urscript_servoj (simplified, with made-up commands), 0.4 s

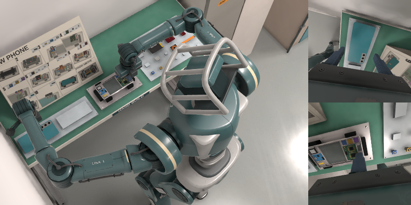R joints 82 18 -93 95 -98 86 -94, 432 -21 43, 0 -1 -100, -15 -99 1, 0. L joints 86 61 -91 77 -91 85 -84, 509 432 76, 0 0 -100, 99 -16 0, 88. Torso joints 413. Base. Camera -268 618 1725, 29 -34 -90, -71 -70 4
right: servoj([1.4330, 0.3143, -1.6260, 1.6538, -1.7095, 1.4978, -1.6408])
right: rq_move(255)
left: servoj([1.5020, 1.0714, -1.5901, 1.3370, -1.5838, 1.4860, -1.4610])
left: rq_move(52)
set_torso([0.413])
set_base([0.000, 0.000, 0.0000])

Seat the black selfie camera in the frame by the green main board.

right: servoj([1.4245, 0.3118, -1.6321, 1.6478, -1.7191, 1.4888, -1.6424])
left: servoj([1.5019, 1.0707, -1.5902, 1.3358, -1.5837, 1.4860, -1.4615])
